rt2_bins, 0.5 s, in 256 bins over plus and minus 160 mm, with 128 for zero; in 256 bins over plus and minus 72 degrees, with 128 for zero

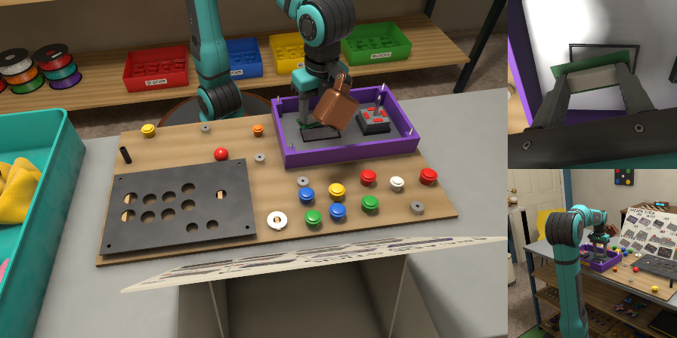R 569 72 83, 0 -1 -100, 9 100 -1, 51. Camera 1074 -307 610, -61 25 -75, 45 89 -6

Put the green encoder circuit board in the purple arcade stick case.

0 130 132 114 128 127 113 166
